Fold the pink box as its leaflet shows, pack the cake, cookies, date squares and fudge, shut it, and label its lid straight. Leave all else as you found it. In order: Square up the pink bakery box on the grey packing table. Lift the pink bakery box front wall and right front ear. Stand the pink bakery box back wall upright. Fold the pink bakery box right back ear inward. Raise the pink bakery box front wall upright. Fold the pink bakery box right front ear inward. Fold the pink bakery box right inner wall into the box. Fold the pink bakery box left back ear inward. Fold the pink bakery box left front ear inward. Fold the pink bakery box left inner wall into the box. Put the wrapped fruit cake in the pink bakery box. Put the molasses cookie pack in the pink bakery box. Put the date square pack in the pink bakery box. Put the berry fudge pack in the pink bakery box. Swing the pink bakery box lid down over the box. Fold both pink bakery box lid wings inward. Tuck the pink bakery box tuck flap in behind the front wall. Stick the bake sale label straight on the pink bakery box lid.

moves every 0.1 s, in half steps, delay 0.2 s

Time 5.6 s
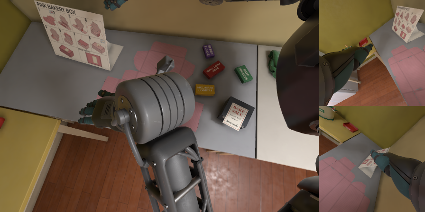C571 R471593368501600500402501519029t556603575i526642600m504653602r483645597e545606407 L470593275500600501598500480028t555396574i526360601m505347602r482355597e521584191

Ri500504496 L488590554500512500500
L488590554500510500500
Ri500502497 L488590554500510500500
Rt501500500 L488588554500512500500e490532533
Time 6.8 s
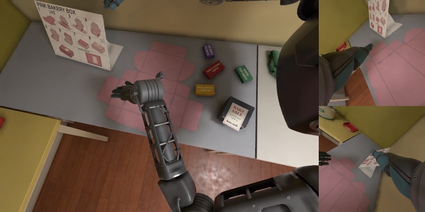C571 R471593368501600500402501519030t557603574i527643597m504653602r482645597e545606407 L462651311503600498590497456028t555396574i526360601m505347602r482355597e515609215

L492568539500508500500
Rt501500500 L497530520
L498504503
hold
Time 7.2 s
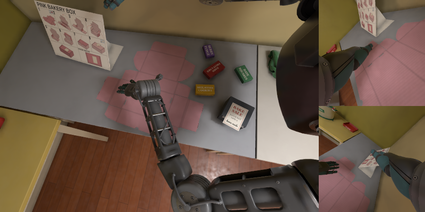C571 R471593368501600500402501519029t556604574i527643597m504653602r482645597e545606407 L460668321503600498587496450028t555396575i526360601m505347602r482355597e514614224

Rt499500500
R500502500
R500510497
R501524493503500500500
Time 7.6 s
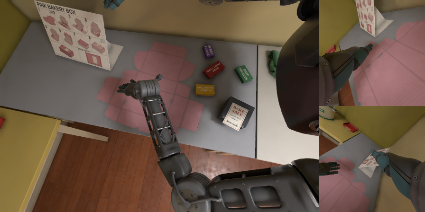C571 R471593368501600500402501519030t557604574i527643597m504653602r482645597e545606407 L460668321503600498587497450028t555396575i526360601m505347602r482355597e514614224

R504540488504498498500
R506556482505496497500e513534490
R510572477507496495500e518546484
R515586471508496496500e525554484
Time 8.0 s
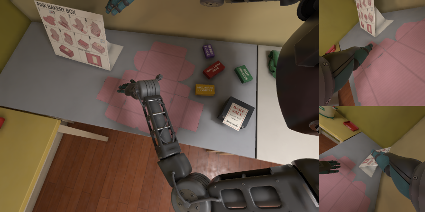C571 R472598367501600501402501518030t556604574i527643597m504653602r482645597e546609407 L460668321503600498587497450028t555396575i526360601m505347602r482355597e514614224

R523596467508494496500e532560485 L500502500
R534604460508492496500e539564483
R542608454508490496500e546566480
R551610448507490495500e553568478
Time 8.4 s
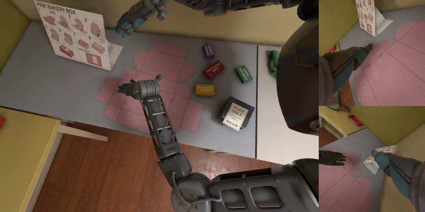C571 R475616361504600507401503515030t556604574i527643597m504653602r482645597e551620404 L460668321503600498587497450028t555396575i526360601m505347602r482355597e514614224

R562610444505488497500e563568476
R573604440504486498500e571566475
R581596436501486498500e576562471
R588586434500488497500e580556469
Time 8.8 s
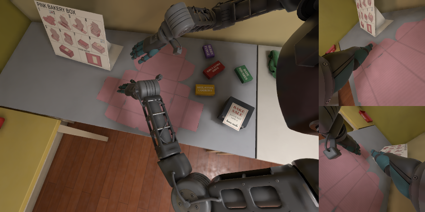C571 R488643349506599513400505506030t556604574i527643597m504653602r482645597e567639398 L460668321503600498587497450028t555396575i526360601m505347602r482355597e514614224

R592574435497488498500e585550470
R595562438495488496500e588542470
R596550440494488498500e588536470
R592536442493490499500e586528471
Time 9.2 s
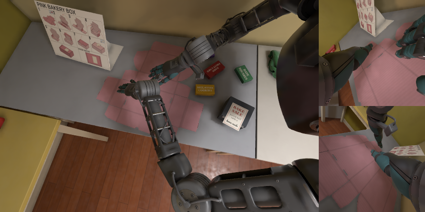C571 R505659336506599514400507497030t556604574i527643597m504653602r482645597e581648393 L460668320503600498587497450028t555396575i526360601m505347602r482355597e514614224

R587526449491492498500e582520473
R580516454491492498500e577514474
R572508460493494499500e570510476
R560502466493496499500e560504479
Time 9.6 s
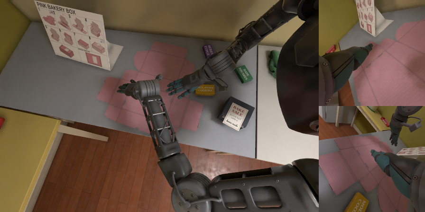C571 R525668324506599509401507489030t556604574i527643597m504653602r482645597e600654386 L460668321503600498587497450028t555396575i526360601m505347602r482355597e514614224

R550500473493496499500e552500483
R539498480494498498500e541500487
R530496485496500499500e530500488
R519496489497500500500e521500493
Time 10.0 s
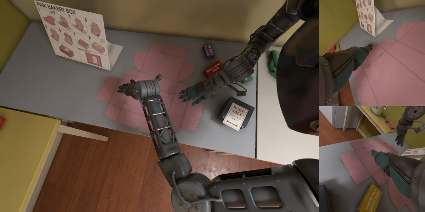C571 R540669315506600503401507485030t556604574i527643597m504653602r482645597e616655381 L460668321503600498587497450028t555396575i526360601m505347602r482355597e514614224

hold
hold
hold
B500500495
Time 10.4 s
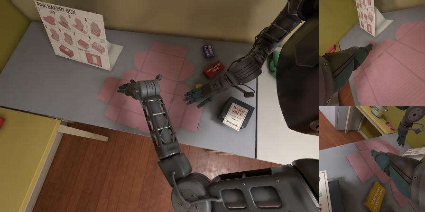C571 R544668313506600501401506484030t556604574i527643597m504653602r482645597e618655380 L460668321503600498587497450028t555396575i526360601m505347602r482355597e514614224

B498500482
R502500501 B496500468
B496500463
B497500471
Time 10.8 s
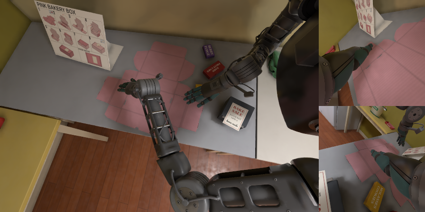C571 R544668315506600501401506487030t556604574i527643597m504653602r482645597e620655380 L461668324503600498586497448028t555396575i526360601m505347602r482355597e513614226

hold
hold
hold
hold
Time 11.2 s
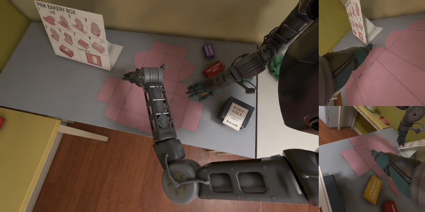C571 R547668320507600501400507495030t556604574i527643597m504653602r482645597e628655378 L465668335502600498581497441028t555396575i526360601m505347602r482355597e508614233

hold
R498544499 L498544499
R497586498 L497586500
R500600500 L502600501
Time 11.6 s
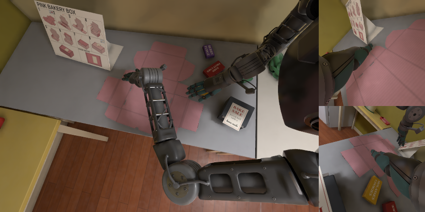C571 R547668319507600501400507494030t556604574i527643597m504653602r482645597e628655378 L464668335502600498581497442028t555396575i526360601m505347602r482355597e508614233

R497590500 L497588500
R497574498 L497574498500500500500e512520514
R500556500 L500556500
R500530500 L500528500
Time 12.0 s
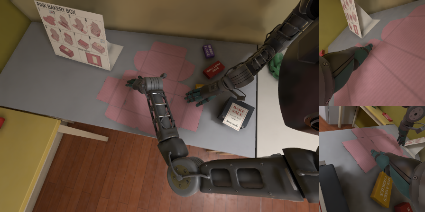C571 R546688319507600501400507495030t556604574i527643597m504653602r482645597e632653382 L464687335503600498581496442028t555396575i526360601m505347602r482355597e512621236

R500514497 L501516496
R490508484m500496505 L492510484i501498498m500502503
R478506470m501495505r500499501 L480508471i501498497
R470504461m501495506 L473508463m499503504
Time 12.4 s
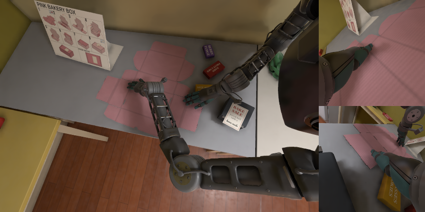C571 R545695319504600501400504495032t556604574i526644597m503657598r482645597e633653382 L463693335501600500581499442031t555396575i526357598m505344598r482355597e513623237

R471504459m502494506 L470506461i500499498m498505506
R473504460m502495506e456512465 L471506462i499499498m497505507r500501501
R474504462 L474506462m497506508
R484504475 L484506472i499499497m496507508
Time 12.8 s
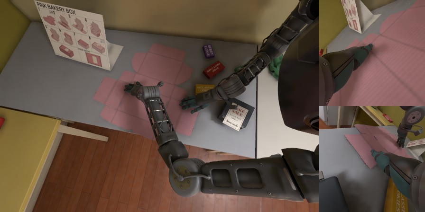C571 R540695312504600501400504495031t556604574i527644597m503656598r482645597e628656375 L458694330501600499581499441032t555396575i528356597m506343597r483354597e513622234

Rm503495506 Li499499497m496506507
Rm503494507 Li499498496
Rm503494507 Li499497495m496507508
R501506496m503494508 L500508490i500497494m496508509
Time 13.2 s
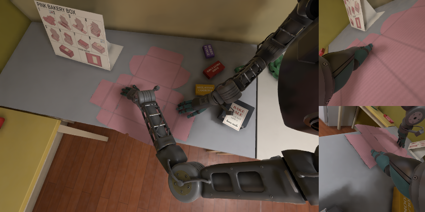C571 R536694307504600501400504495031t556604574i527644597m503656598r482645597e623657371 L454694326501600500581499441031t555396575i527356597m506343598r482355597e513621232

R489506481m504493508 L491508480i500496493m495509510
R476506463m504492509 L479506468i501496493m495510510
R468506454m504491510 L474506462i501498497m495510511
R469506455 L474508459i501500499m495511511
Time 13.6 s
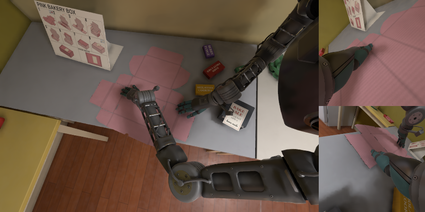C571 R535694306504600501400504495031t556604574i527644597m503656599r482645597e622657370 L453694325501600500580499441032t555396575i526355595m505344598r482355597e513621231

R472506455499498492500 L477510461
R475506457m502491509 L477508461i500499499m495511511
R487508472 L485508470m495511511
R499508489m502491509
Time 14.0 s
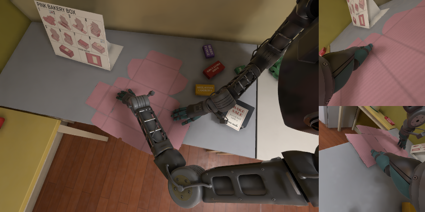C571 R527694297503600500400503495030t556604574i527643597m505655601r482645598e615657361 L448693319500600500580500440031t555396575i527356597m505345600r483355597e512619229

R504508498 Lm495511511
Lm495511511
R504508501m503491509 L500510487m495511511
R507508511 L492512468e495490493
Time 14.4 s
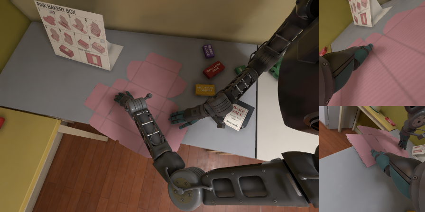C571 R525694293503600500400503495030t556604574i527643597m504654601r482645598e612657358 L445693316500600500580500441031t555396575i527354594m505347601r483355597e512619228

R509508517 L484510449
R507508513m500491510 L486510456
hold
Rm498491510 Lm495510510
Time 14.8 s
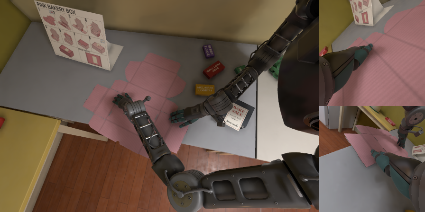C571 R525694295504600500400504495030t556604574i527643597m509654601r482645598e613658360 L443693312500600500580500440031t555396575i527354594m505347602r483355597e512617225

hold
R505506504m497491510 L506508487
R503490505m496491510 L510490465498502493500m496509509
R499472507 L513472439498506496500
